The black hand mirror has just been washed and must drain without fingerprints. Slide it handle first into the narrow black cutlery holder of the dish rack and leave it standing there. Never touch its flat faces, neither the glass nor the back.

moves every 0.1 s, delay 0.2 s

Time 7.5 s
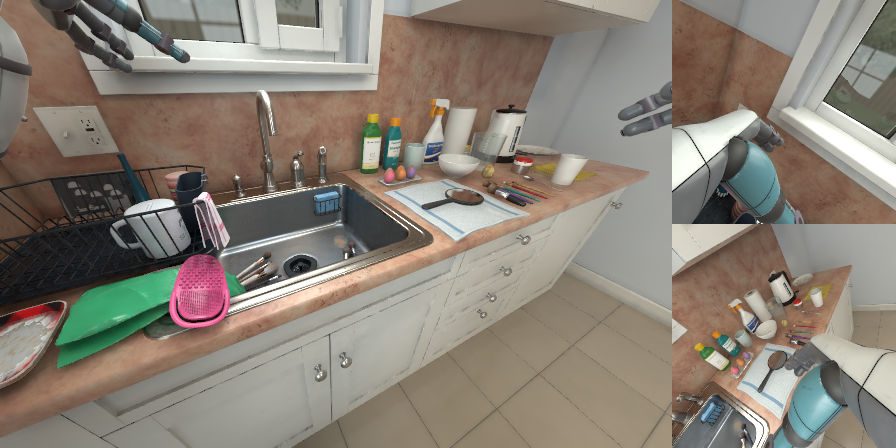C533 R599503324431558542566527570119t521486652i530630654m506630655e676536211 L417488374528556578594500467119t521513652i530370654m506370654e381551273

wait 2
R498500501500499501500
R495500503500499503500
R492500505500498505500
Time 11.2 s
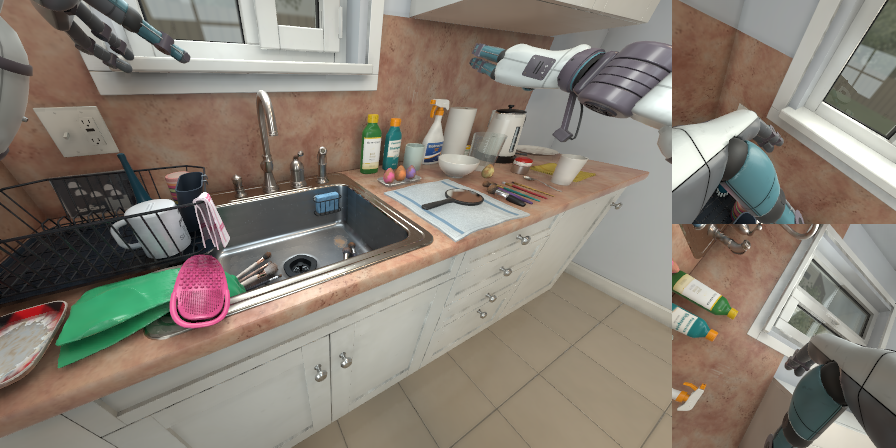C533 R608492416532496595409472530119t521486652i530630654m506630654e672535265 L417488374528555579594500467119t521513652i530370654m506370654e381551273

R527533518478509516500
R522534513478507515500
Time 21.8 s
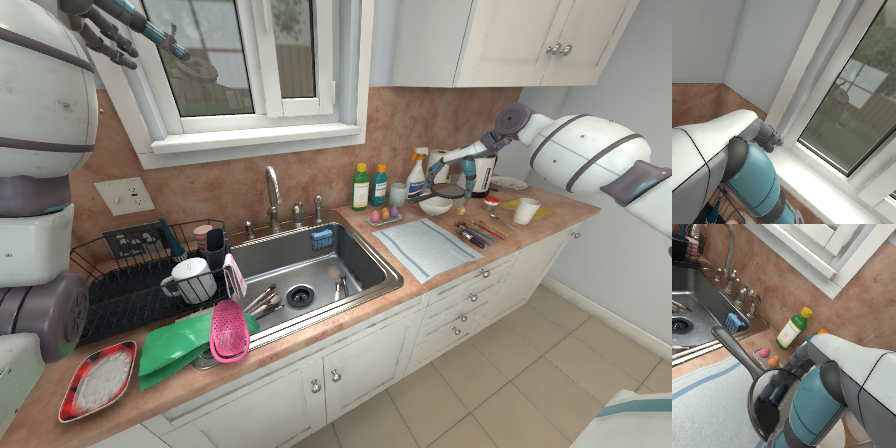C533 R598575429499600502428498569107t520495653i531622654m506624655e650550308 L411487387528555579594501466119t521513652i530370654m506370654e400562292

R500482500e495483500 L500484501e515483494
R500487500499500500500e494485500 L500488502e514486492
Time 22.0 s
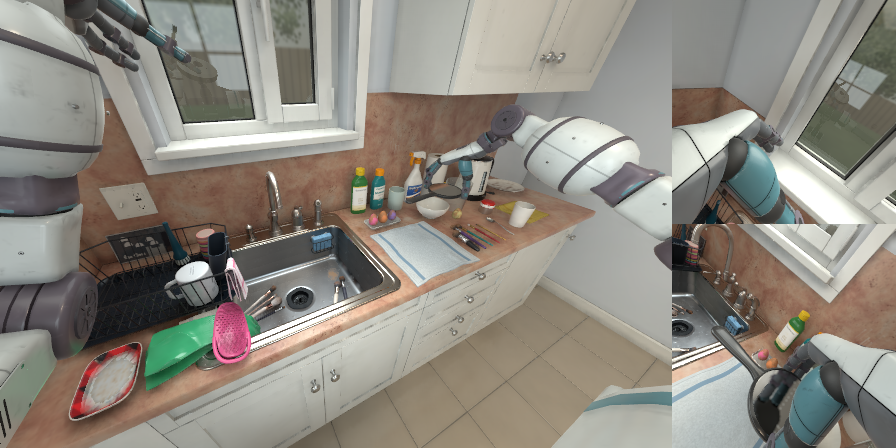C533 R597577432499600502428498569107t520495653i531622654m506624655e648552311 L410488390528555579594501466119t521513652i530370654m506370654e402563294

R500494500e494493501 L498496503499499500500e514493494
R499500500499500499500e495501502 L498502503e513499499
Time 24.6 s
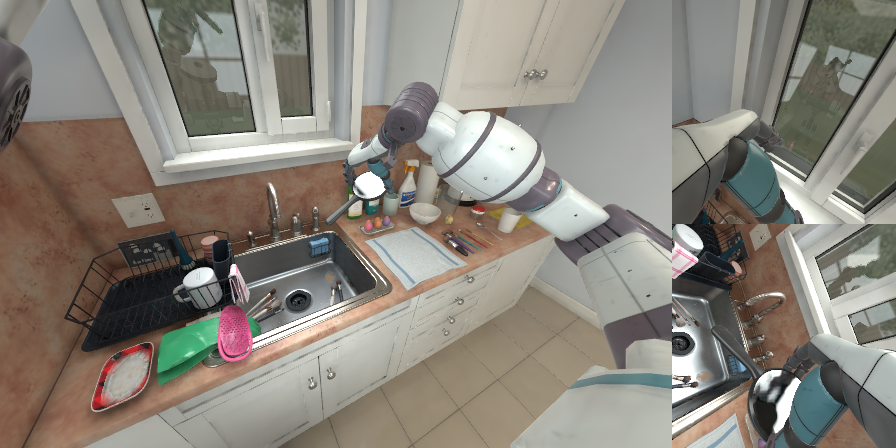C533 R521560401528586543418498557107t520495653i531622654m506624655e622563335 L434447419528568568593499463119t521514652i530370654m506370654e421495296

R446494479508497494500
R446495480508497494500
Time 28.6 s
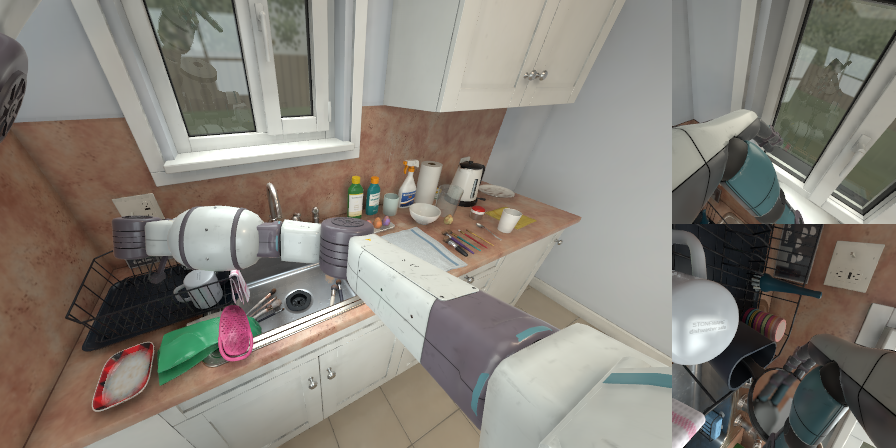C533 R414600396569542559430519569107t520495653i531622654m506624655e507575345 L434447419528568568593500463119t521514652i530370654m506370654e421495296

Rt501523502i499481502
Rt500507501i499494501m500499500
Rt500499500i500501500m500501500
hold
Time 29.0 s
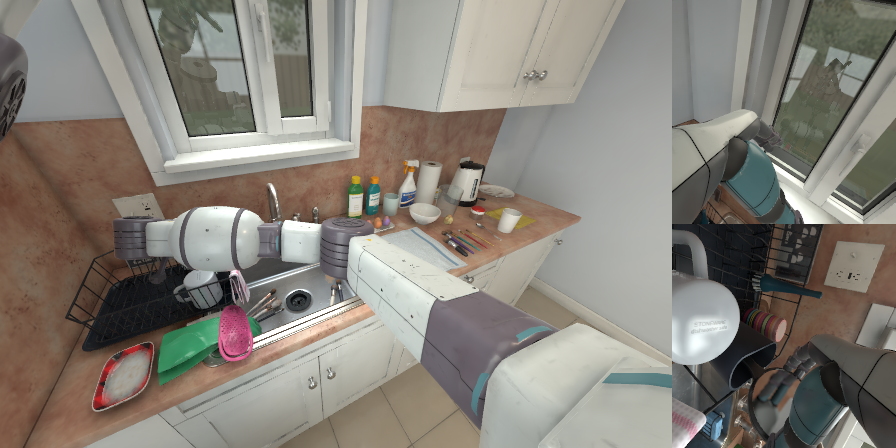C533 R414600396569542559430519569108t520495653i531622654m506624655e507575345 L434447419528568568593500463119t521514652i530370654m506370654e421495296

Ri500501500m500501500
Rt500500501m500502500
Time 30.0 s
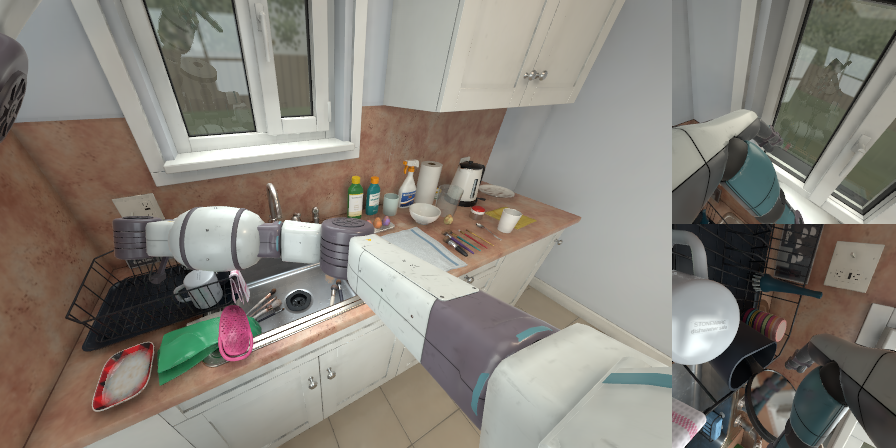C533 R414600396569542559430519569119t521481649i530631653m506637651e507575346 L434447419528568568593500463119t521514652i530370654m506370654e421495296

R500500499
R496498496t500497498i500510495m500502499
R492494493i500510495
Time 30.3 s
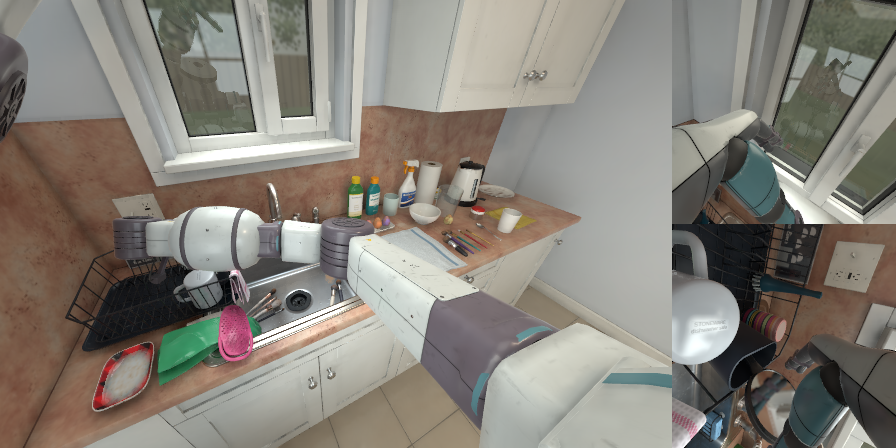C533 R414600396569542559430519569119t521481649i530631653m506636652e507575346 L434447419528568568593500463119t521514652i530370654m506370654e421495296

R489489490500499500500
R490484488500497500500
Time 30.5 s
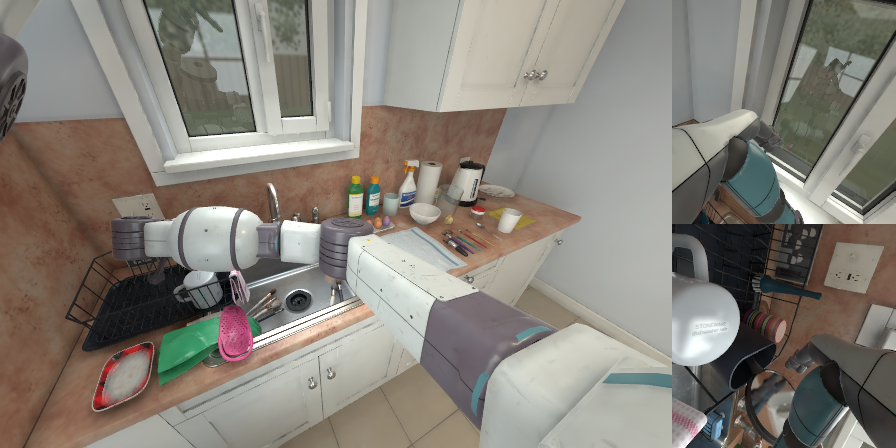C533 R412599394569542559430519569119t521479648i530634652m506638651e506575345 L434447419528568568593500463119t521514652i530370654m506370654e421495296

R493475484500492500500
R498465481500488500500e514484511
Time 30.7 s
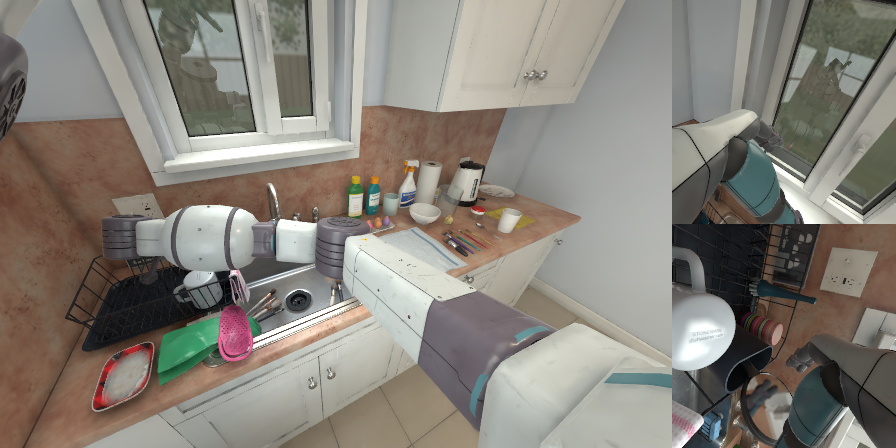C533 R410596392568542560429519568119t521478647i530635651m506638650e505573345 L434447419528568568593500463119t521514652i530370654m506370654e421495296

R505462480500485500500e523482514
R511464479500484500500
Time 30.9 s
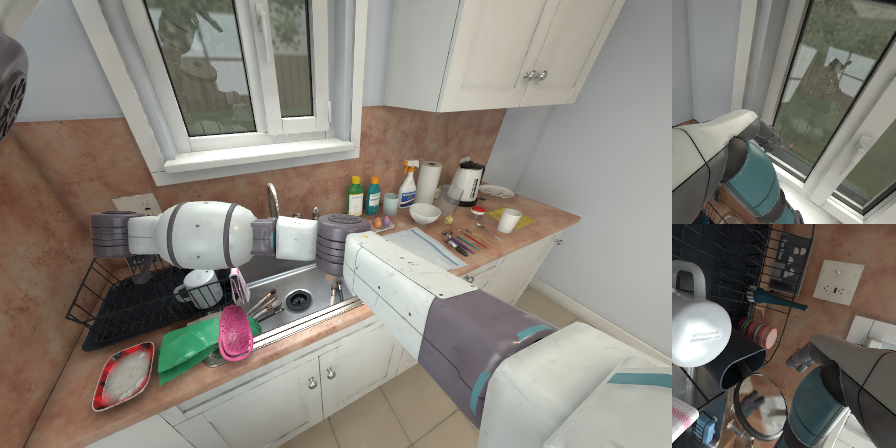C533 R409589388563541566423519561119t521478647i530636651m506638650e507570346 L434447419528568568593499463119t521514652i530370654m506370654e421495296

R515466479500484500500
R517469479499484500500
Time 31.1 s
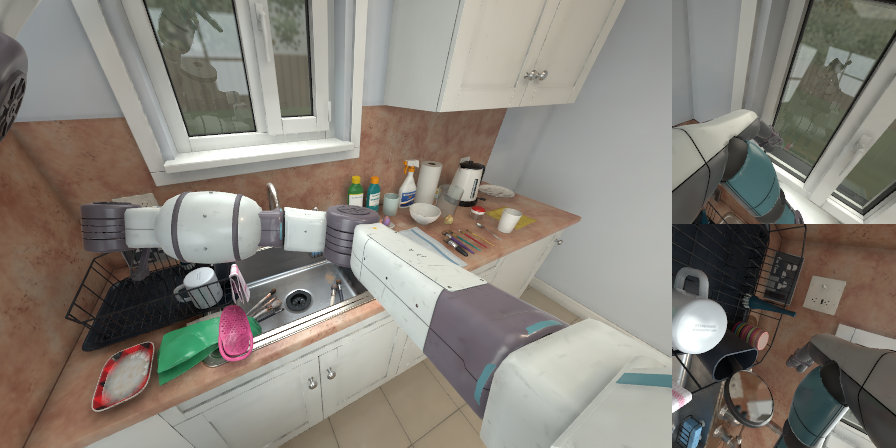C533 R411582384555541573417518552119t521478647i530636651m506638650e513567350 L434447419528568568593500463119t521514652i530370654m506370654e421495296

R518473479499484500500
R519475480499485500500
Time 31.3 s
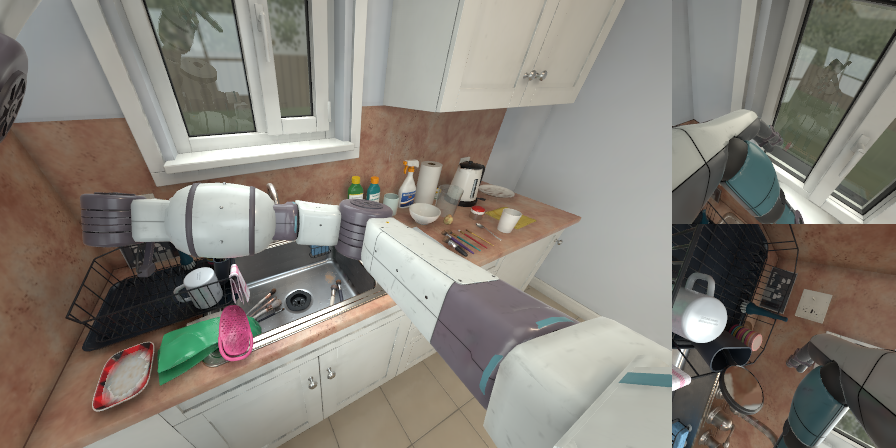C533 R414575380545541579411518542119t521478647i530636651m506638650e520566352 L434447419528568568593500463119t521514652i530370654m506370654e421495296

R516482484500489499500
R511489489500493499500
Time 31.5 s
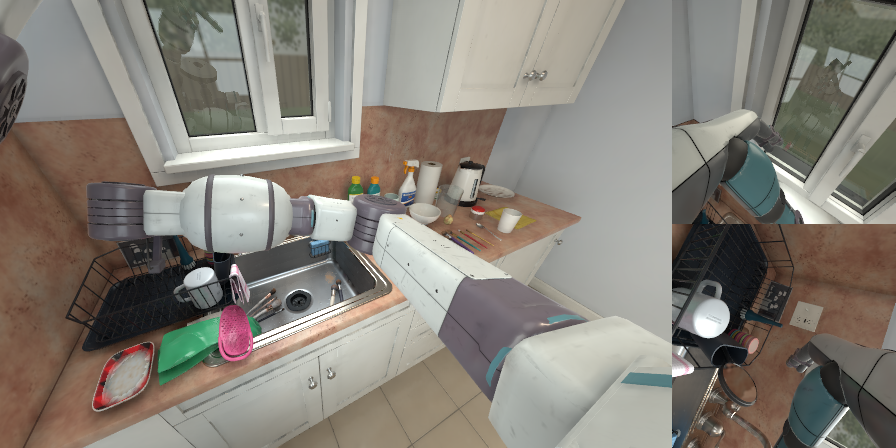C533 R417570376536541584407518531119t521478647i530636651m506638650e527565354 L434447419528568568593500463119t521514652i530370654m506370654e421495296

R505496495
hold
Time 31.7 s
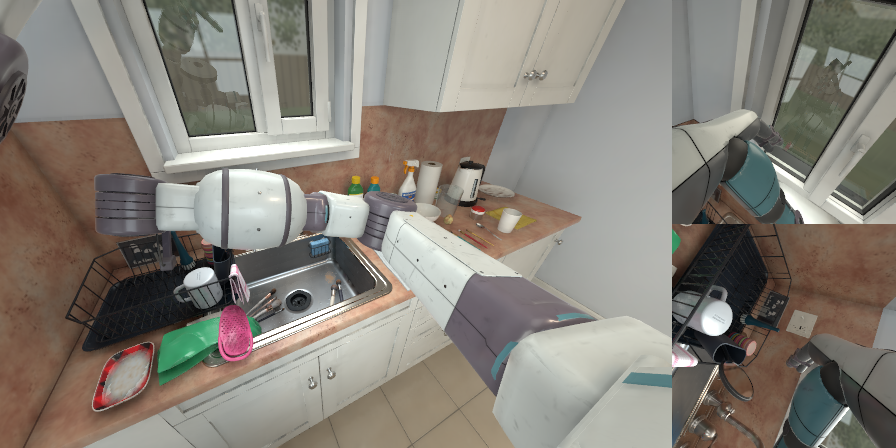C533 R419568373531541586405519526119t521478647i530636651m506638650e530564355 L434447419528568568593500463119t521514652i530370654m506370654e421495296

hold
R499500500500500500500
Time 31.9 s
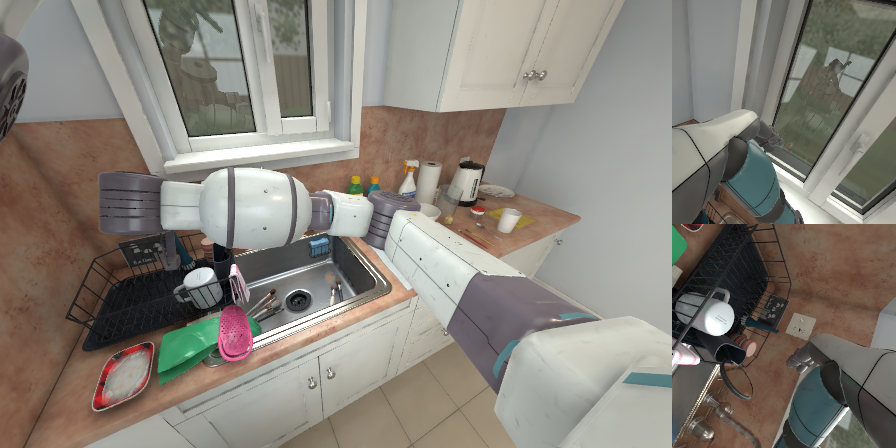C533 R420567373531541586405519525119t521478647i530636651m506638650e531564355 L434447419528568568593500463119t521514652i530370654m506370654e421495296

hold
hold
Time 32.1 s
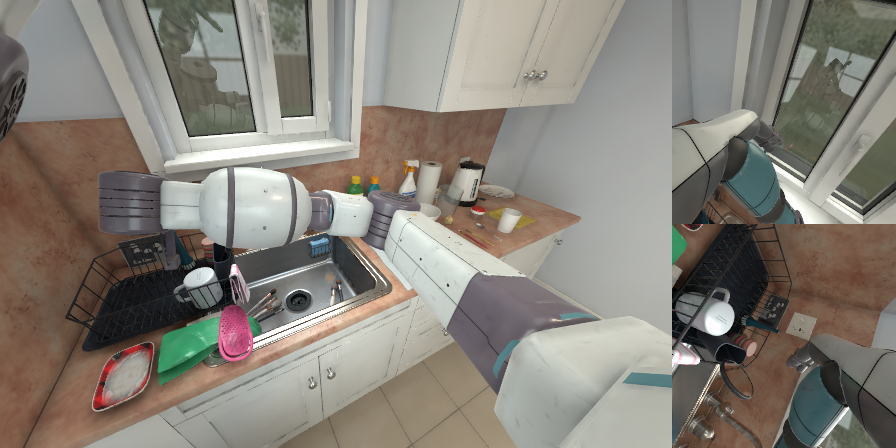C533 R420567373531541586405519525119t521478647i530636651m506638650e531564355 L434447419528568568593499463119t521514652i530370654m506370654e421495296

hold
R500500500
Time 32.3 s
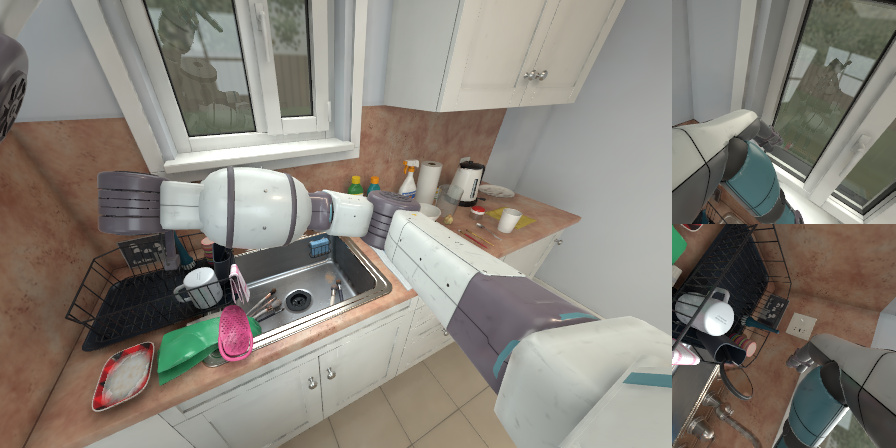C533 R420567373531541586405519525119t521478647i530636651m506638650e531564355 L434447419528568568593500463119t521514652i530370654m506370654e421495296

hold
hold
hold
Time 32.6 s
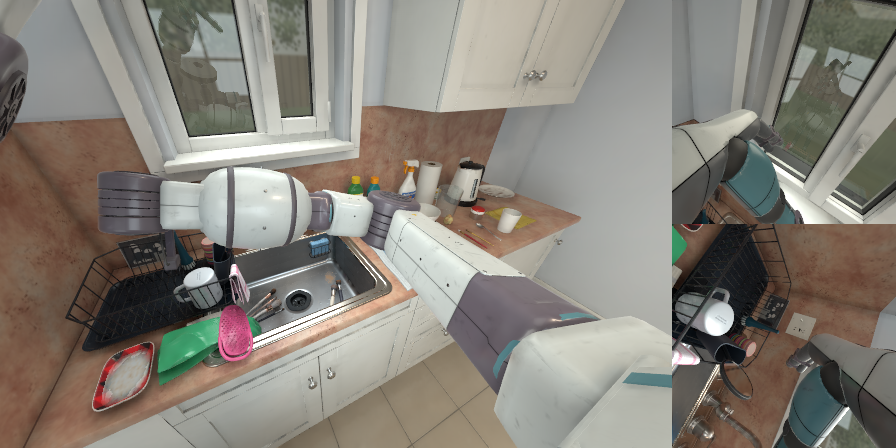C533 R420567373531541586405519525119t521478647i530636651m506638650e531564355 L434447419528568568593500463119t521514652i530370654m506370654e421495296

hold
hold
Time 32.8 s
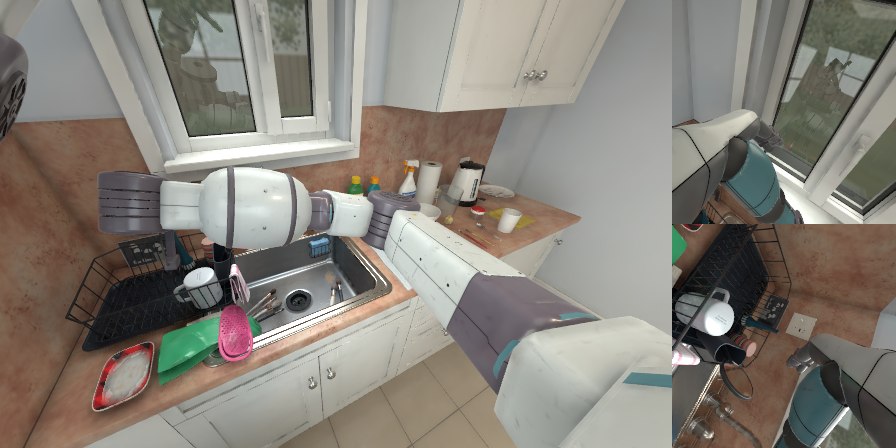C533 R420567373531541586405519525119t521478647i530636651m506638650e531564355 L434447419528568568593500463119t521514652i530370654m506370654e421495296

hold
hold
hold
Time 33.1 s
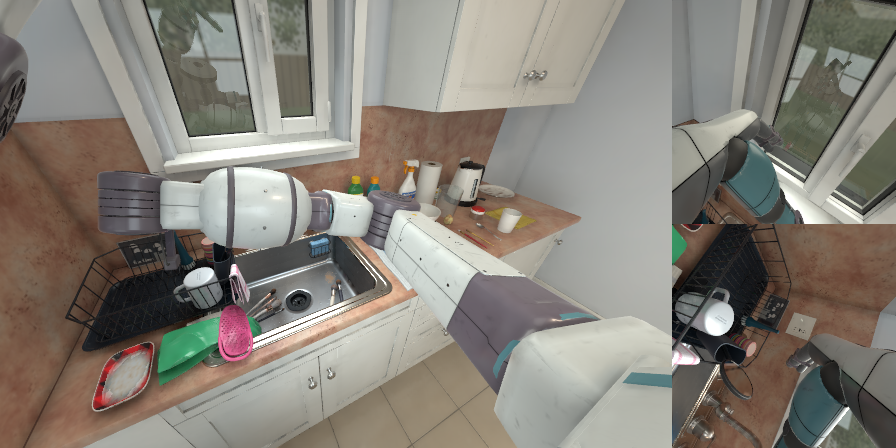C533 R420567373531541586405519525119t521478647i530636651m506638650e531564355 L434447419528568568593500463119t521514652i530370654m506370654e421495296

hold
hold
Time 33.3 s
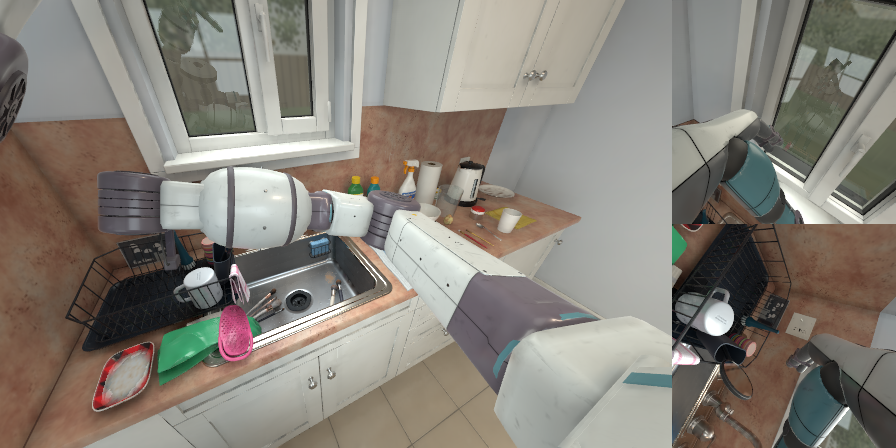C533 R420567373531541586405519525119t521478647i530636651m506638650e531564355 L434447419528568568593500463119t521514652i530370654m506370654e421495296

done
